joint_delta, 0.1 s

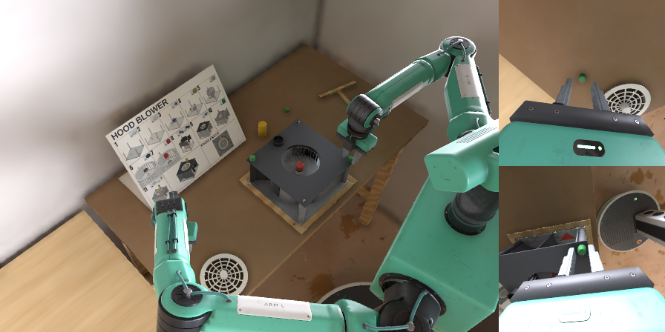R joints 82 69 -86 140 -95 90 -6, 372 -270 142, 0 0 -100, -98 21 0, 26. L joints 101 33 -126 85 104 -61 -15, 658 233 50, 0 -1 -100, -87 -49 0, 37. Torso joints 617. Base. Camera 171 607 1277, 32 -48 -81, -84 -55 0

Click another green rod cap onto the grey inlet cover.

R507500505501510505501500 L491502508498492498502500 B500500500
